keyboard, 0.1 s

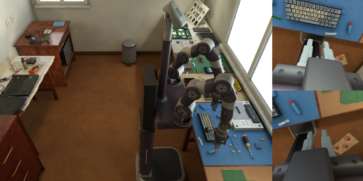R 519 1202 832, -1 100 0, -4 0 -100, 21. L 570 1155 1132, 0 100 0, 3 0 -100, 26. Base. Camera 1435, 0 66 75, 100 0 0

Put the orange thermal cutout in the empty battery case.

R> d20 w17 e2 L> a7 w26
